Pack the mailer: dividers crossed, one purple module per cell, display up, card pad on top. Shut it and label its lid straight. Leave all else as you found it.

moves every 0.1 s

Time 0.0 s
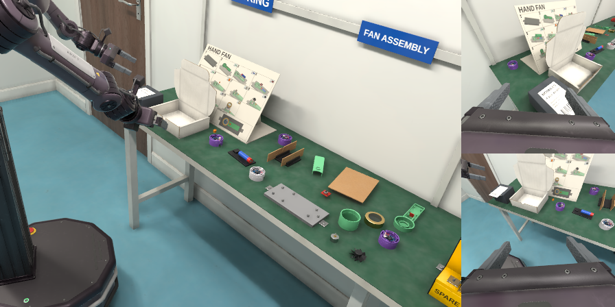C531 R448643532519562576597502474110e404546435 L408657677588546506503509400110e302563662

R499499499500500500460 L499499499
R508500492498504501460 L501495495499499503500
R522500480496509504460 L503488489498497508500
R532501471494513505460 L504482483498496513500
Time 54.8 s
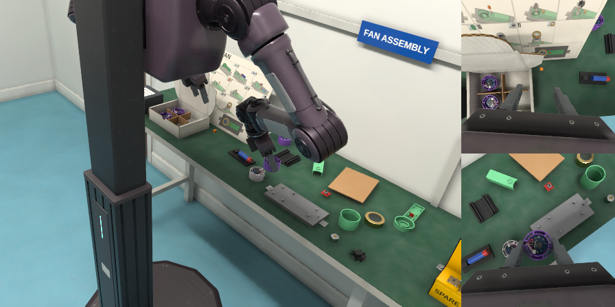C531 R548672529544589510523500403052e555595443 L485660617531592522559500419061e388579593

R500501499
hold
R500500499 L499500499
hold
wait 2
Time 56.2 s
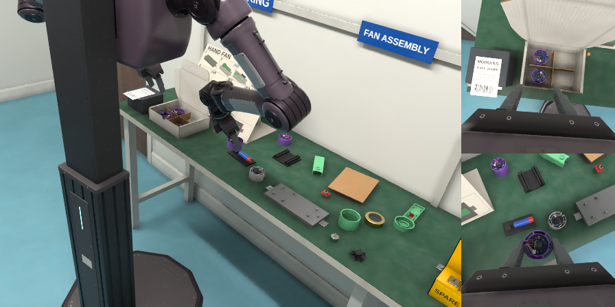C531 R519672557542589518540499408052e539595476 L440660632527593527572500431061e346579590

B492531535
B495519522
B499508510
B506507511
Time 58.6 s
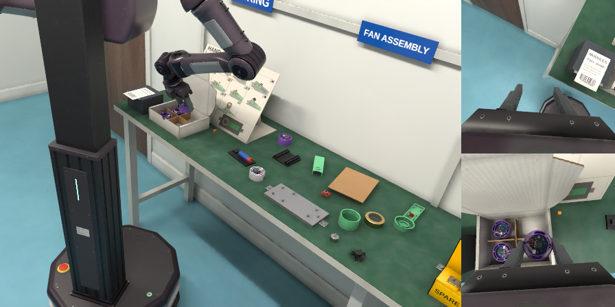C531 R471673622533589531570500428052e519595550 L371660663515592535592500460061e300579593

R510517523
R509514519501500500500
R505508511
hold
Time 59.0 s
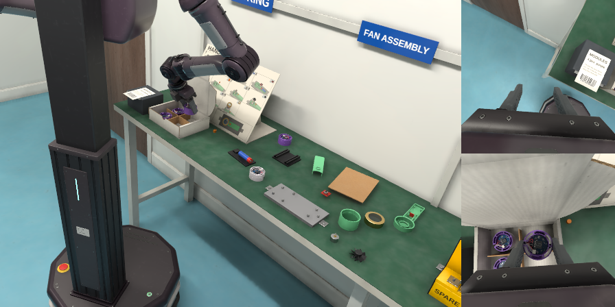C531 R474679631533589531569500428052e515598553 L371660663515593535592500460061e300579593

hold
hold
R505508503
R508518507
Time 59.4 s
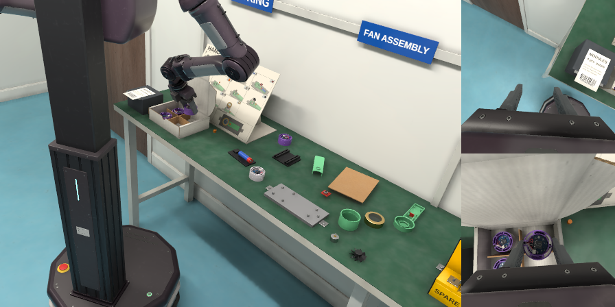C531 R474680631533589532569500428052e515598554 L371660663515592535592500460061e300579593

R506527506
R504530503
R502526500
R500519498
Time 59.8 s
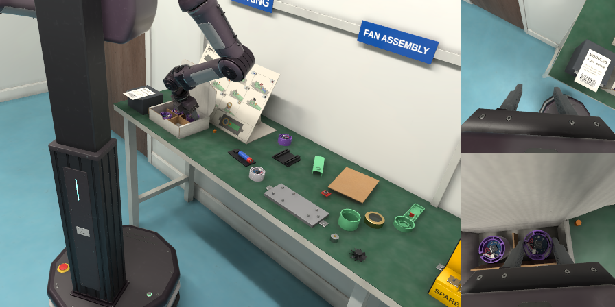C531 R477693634533589531569500428052e512600558 L371660663515592535592500460061e300579593

R500509499
hold
hold
hold
R500500499500499500510
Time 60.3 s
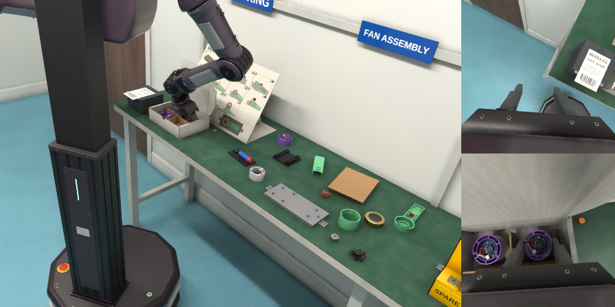C531 R477696634533589532569500428052e511600559 L371660663515592535592500460061e300579593

R500500499500499500509
R501499499500500500500
hold
R500497499
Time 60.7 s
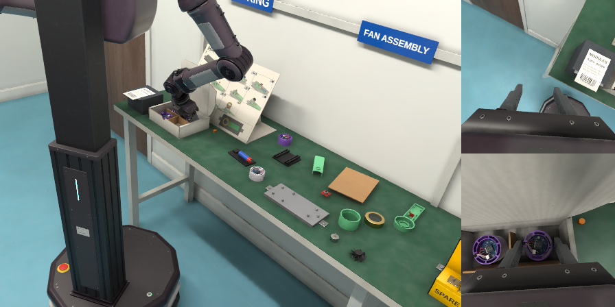C531 R477696634533589532570500428062e511600559 L371660663515592535592500460061e300579593

R500487498
R500474497
R502464490
R506461480
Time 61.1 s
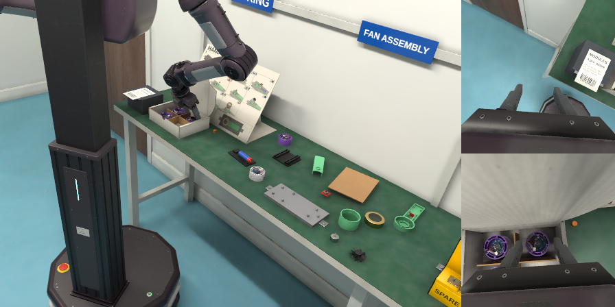C531 R477685632533589532570500428061e515598555 L371660663515592535592500460061e300579593

R515470469
R524481460
R530486458
R533488459e524466468
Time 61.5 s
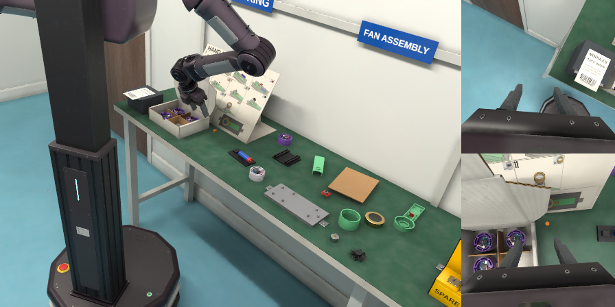C531 R487675617533589532570500428061e527587542 L371660663515592535592500460061e300579593

R537490463499500501500e521464469
R541492468
R545494474499501501500
R547497478499501501500
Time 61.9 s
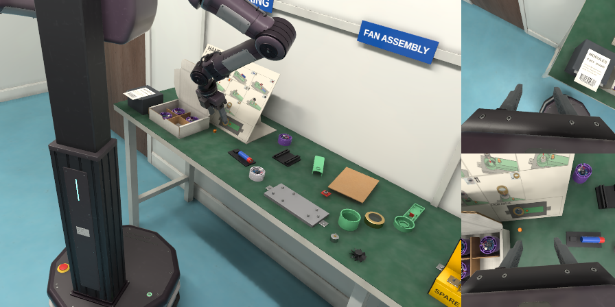C531 R503671605532590531570500428061e537569532 L371660663515592535592500460061e300579593

R549498483499500501500
R550499487498500502500
R551500487
R551500488498500501500
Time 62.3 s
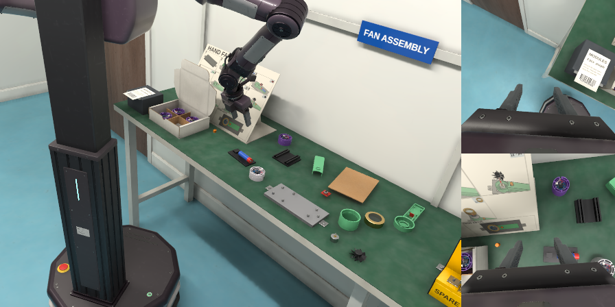C531 R528671598529591529569500428061e541554530 L371660663515592535592500460061e300579593

R551500488498500502500
R551499490
R551499491499500501500
R550500494
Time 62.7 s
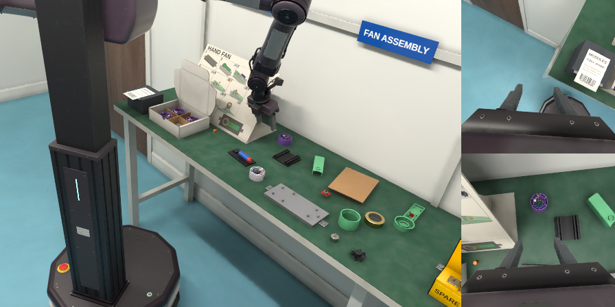C531 R551671594527593526569500428061e542546529 L371660663515592535592500460061e300579593

R547506505
R540513518
R529518530
R517521536
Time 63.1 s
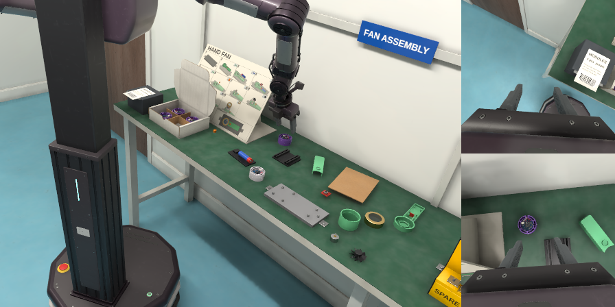C531 R569677602527593526569500428061e541557532 L371660663515592535592500460061e300579593

R509520533
R505514525
R502506513
R500501503
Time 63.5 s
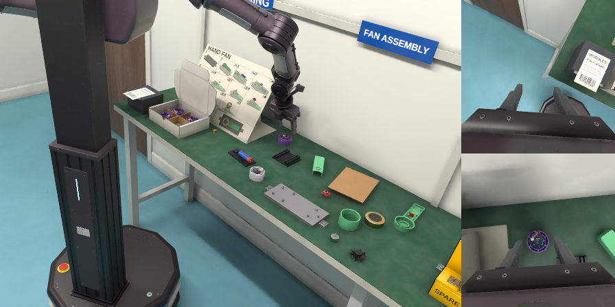C531 R572684613527593526569500428061e538570539 L371660663515593535592500460061e300579593

R499499499
hold
hold
hold
R499498500
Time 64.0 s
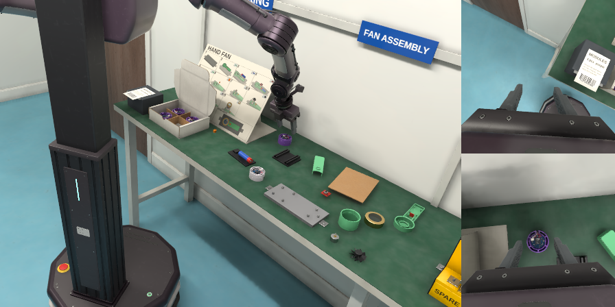C531 R572684613527593526569500428061e537570539 L371660663515592535592500460061e300579593

R499498500
R499498500
hold
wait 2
R499513500500501500511
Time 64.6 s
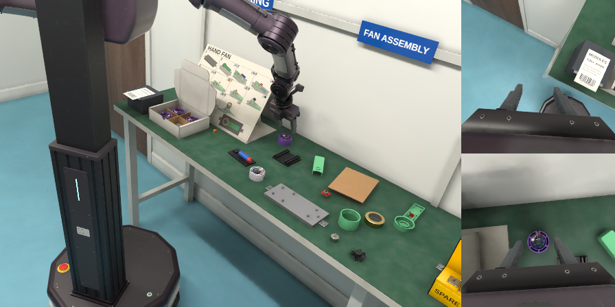C531 R572683614527593526569500428061e537570539 L371660663515592535592500460061e300579593

R500526501
R499530501
R500525500
R499514499
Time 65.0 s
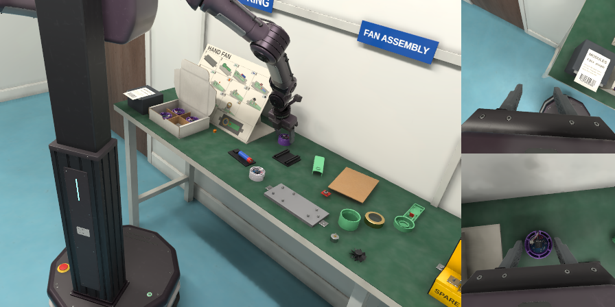C531 R572695614527593526569500427068e533579544 L371660663515593535592500460061e300579593

hold
hold
hold
hold
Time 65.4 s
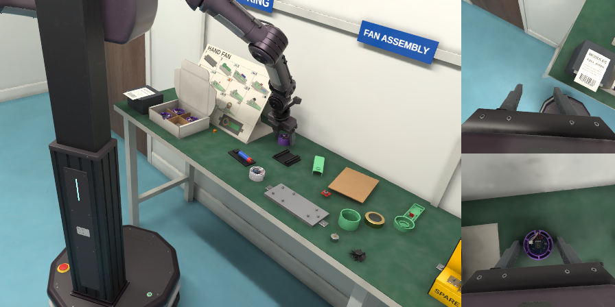C531 R572696614527593526569500427072e533580545 L371660663515592535592500460061e300579593

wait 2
R499499500500500500460
R499499500500500500460
R500499499500500500460
R500499499500500500460
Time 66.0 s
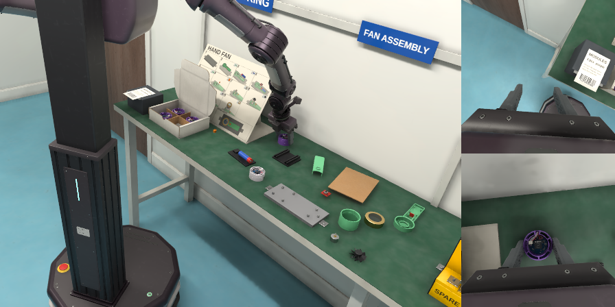C531 R572696614527593526569500427053e533580545 L371660663515592535592500460061e300579593

R499499499500500500460
R499499499500500500490
R499498499500500500490
R499487498500500500490
R499475496
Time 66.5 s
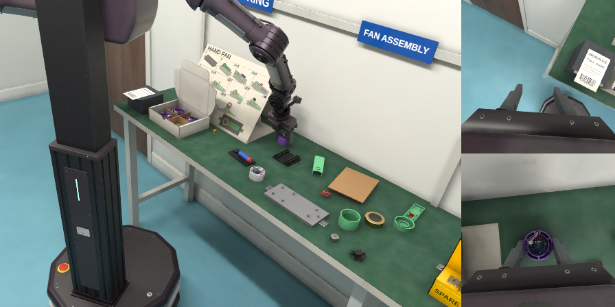C531 R572694614527593526569500427053e534578544 L371660663515593535592500460061e300579593

R495467486
R490464474
R484466465
R478470463
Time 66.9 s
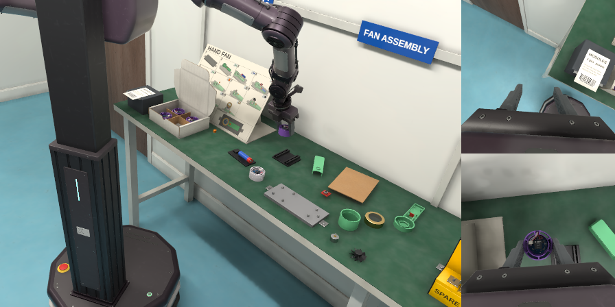C531 R569681606527593526569500427053e540561533 L371660663515592535592500460061e300579593

R468477470
R459483479
R452489489
R449493498
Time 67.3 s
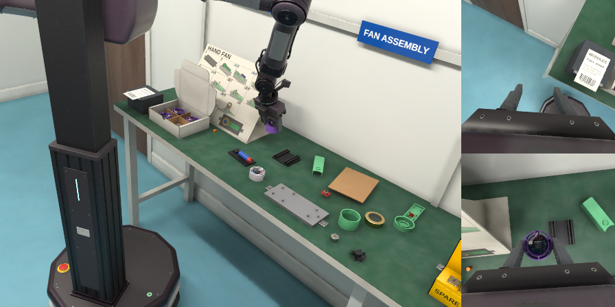C531 R555672594527593525569500427053e542546529 L371660663515592535592500461061e300579593

R448496503
R449498506
R449500508
R448500509
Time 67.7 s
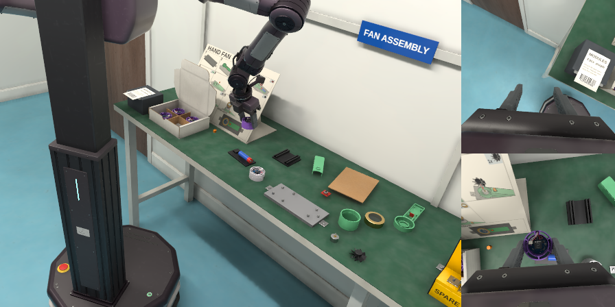C531 R529671595527593525569500427053e541552529 L371660663515592535592500460061e300579593

R448499509
R449500509
R449501510
R449502513
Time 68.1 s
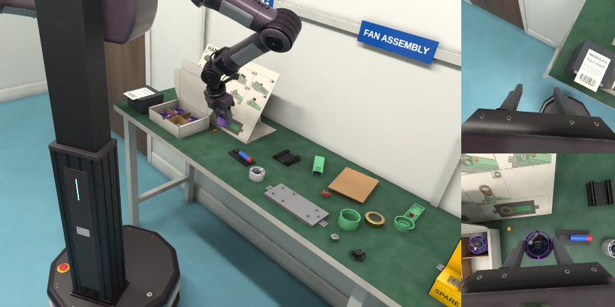C531 R506671599527593525569500427053e537567530 L371660663515592535592500460061e300579593

R451503516
R453505519
R455507522500499500500
R456509526
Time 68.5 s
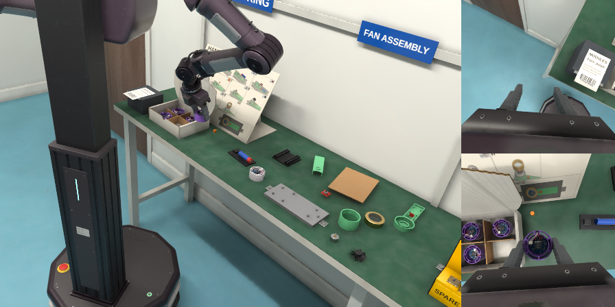C531 R487673606527593525569500427053e528586536 L371660663515592535592500460061e300579593

R459510528
R462510528
R468508524
R475506518
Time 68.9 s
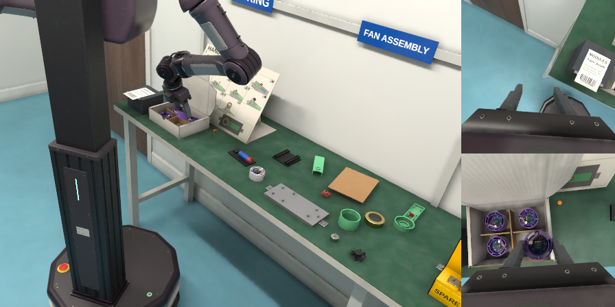C531 R469677618527593525569500428053e515599548 L371660663515592535592500460061e300579593

R486503509
R496501502
hold
hold
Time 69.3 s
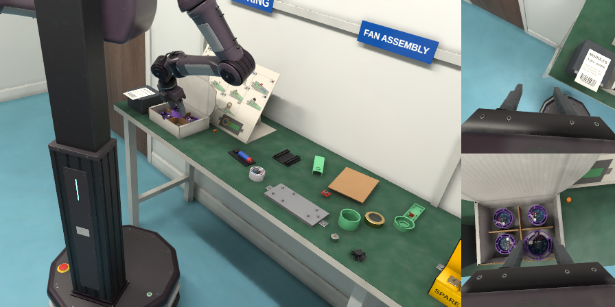C531 R463679622527593526569500428053e513600551 L371660663515592535592500460061e300579593

hold
hold
hold
R501500498
hold
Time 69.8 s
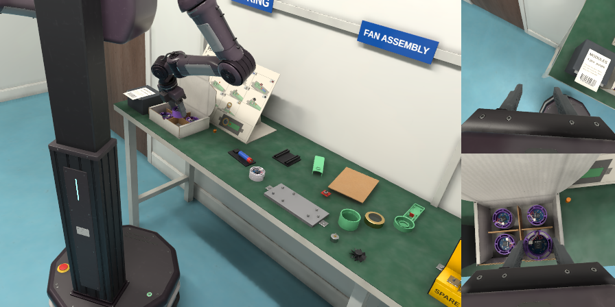C531 R464679622527593525569500428053e513600551 L371660663515592535592500460061e300579593

hold
hold
hold
R501510499501499500500
R501521499501498500500
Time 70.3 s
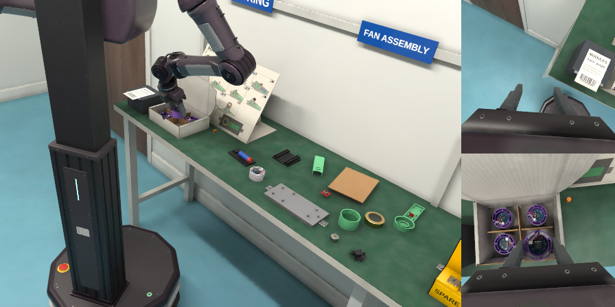C531 R463681621527593526570500428053e513600552 L371660663515592535592500460061e300579593

R502528499
R501530499
R500525499
R500518499
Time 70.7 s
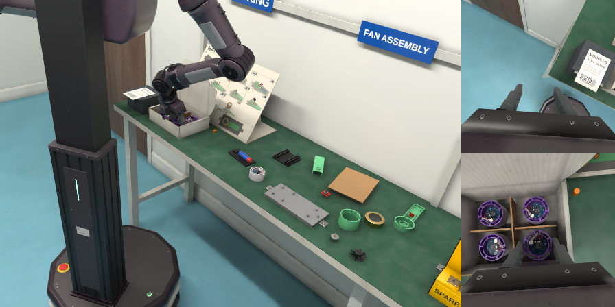C531 R464693622527593527570500429053e512600558 L371660663515592535592500460061e300579593

R500509499
hold
hold
R501500499500500500510
R501500499500500500508
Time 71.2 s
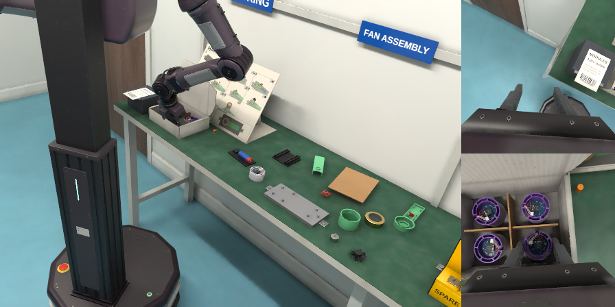C531 R464696622526593527571500429053e512600559 L371660663515592535592500460061e300579593

hold
hold
R501498499
R500487498
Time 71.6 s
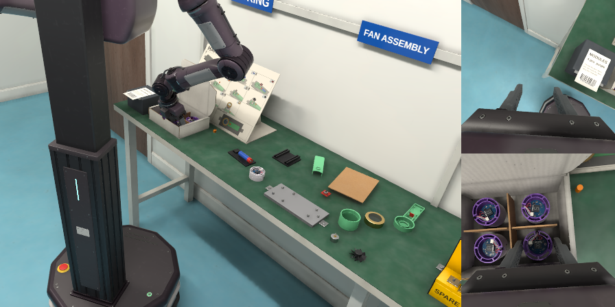C531 R464695622527593527571500429061e512600559 L371660663515592535592500460061e300579593

R500474497
R504464492501503500500
R510461487503507499500
R520469482504511498500
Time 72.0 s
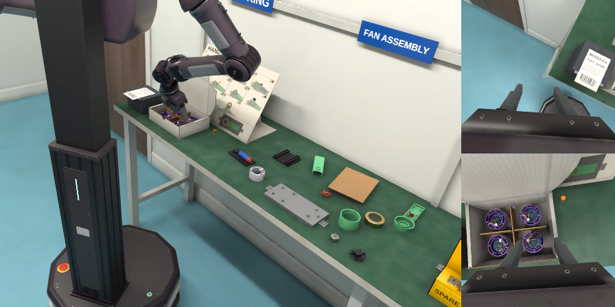C531 R466681619528592527567501426061e517597552 L371660663515592535592500460061e300579593

R529480479505515498500
R533486478506517498500
R534487478506517498500
R534487479505517498500
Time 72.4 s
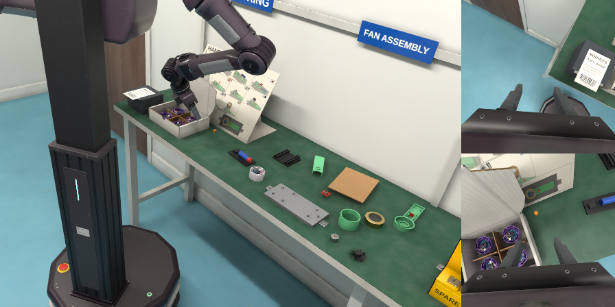C531 R482673609538589527544508411061e526588546 L371660663515592535592500460061e300579593

R534488478505517497500
R533487477506516497500
R533487478506516498500
R533488478505517498500
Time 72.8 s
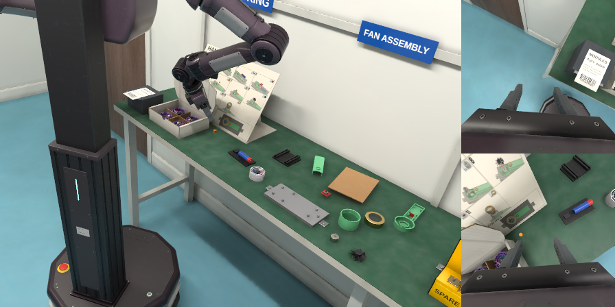C531 R495668601546585524524514404061e533578540 L371660663515592535592500460061e300579593

R533488477505517498500
R533487477506516497500
R532487477506516497500
R531488479505515498500
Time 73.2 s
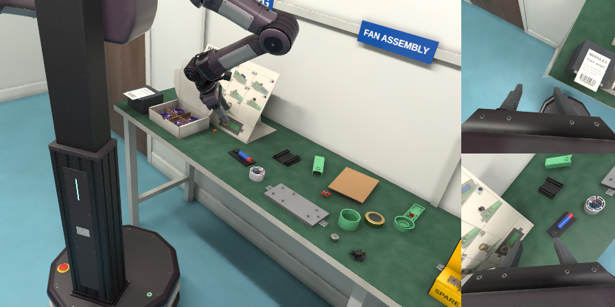C531 R512662591555582517496523403061e537568532 L371660663515592535592500460061e300579593

R527489480504514498500
R527490480505514498500
R528492480506514498500e495492479
R530493479506514497500
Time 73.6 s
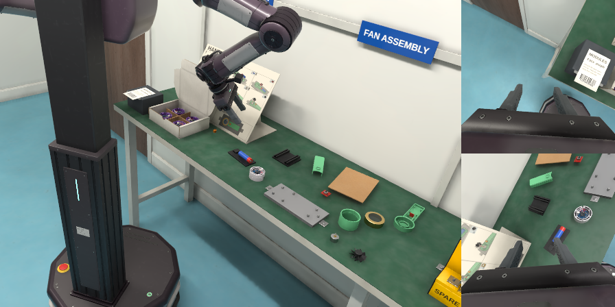C531 R524658583560579511476531408061e536562522 L371660663515592535592500460061e300579593

R532495478507515496500
R533499478508515496500e488499475
R534501478509514495500e485502474
R535503476509514495500e487501480
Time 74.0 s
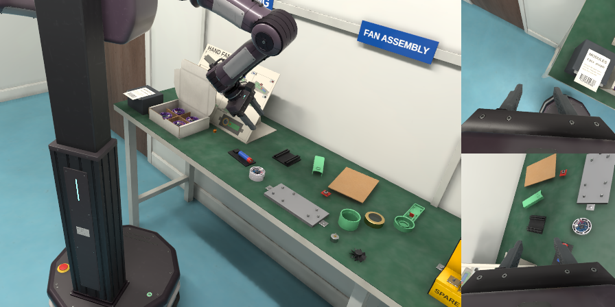C531 R537658575565575508461542418061e531561510 L371660663515592535592500460061e300579593

R535506477510514494500e489501484
R533509478510513494500
R533510478510513494500
R532511477510513494500
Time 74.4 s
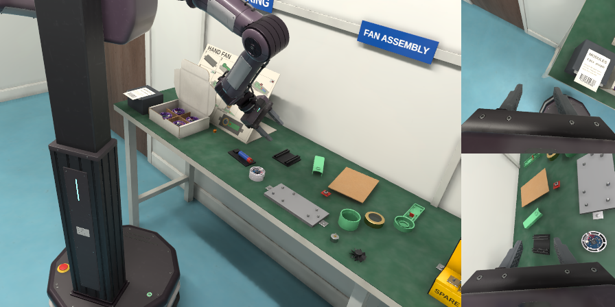C531 R555662564573568504448559438061e526563503 L371660663515592535592500460061e300580593

R532510478511513494500
R532510478511513494500
R531511478510512494500
R531510478510512494500
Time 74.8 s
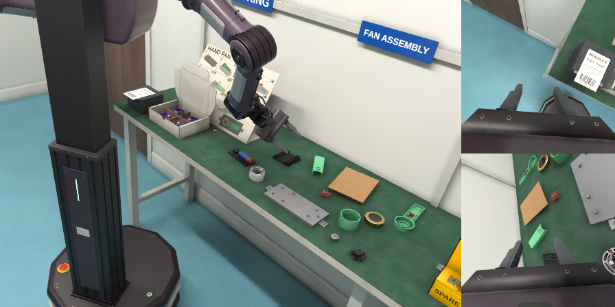C531 R570667555579561500444572460061e519569498 L371660663515592535592500460061e300580593

R532510478511513494500
R531511478511513494500
R531510478510513494500
R532510477510513494500
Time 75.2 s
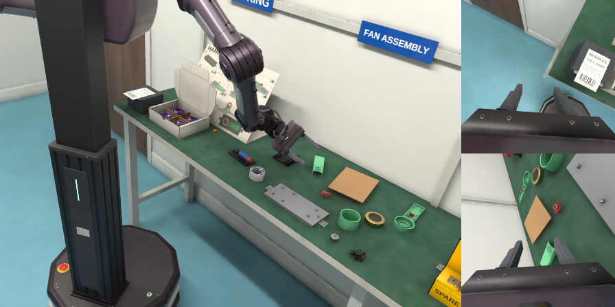C531 R585672546584554492445582484061e512577498 L371660663515592535592500460061e300580593

R532510477511512494500
R529510479510512494500
R526509480509511495500
R520507484507508496500e499511511
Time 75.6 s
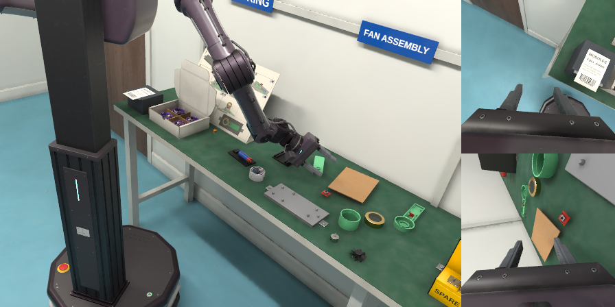C531 R598677537586549485451587506061e508586502 L371660663515592535592500460061e300580593

R510503492504504498500
hold
hold
hold
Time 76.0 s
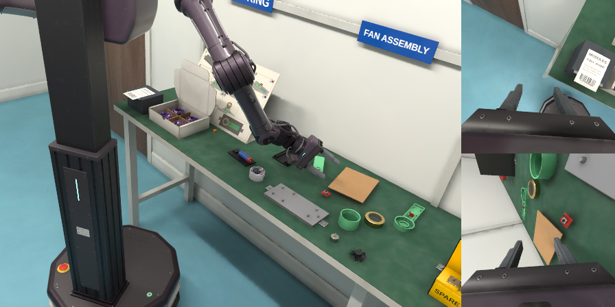C531 R600677536586549485452587509061e508587504 L371660663515592535592500461061e300579593

hold
hold
R499498500
hold
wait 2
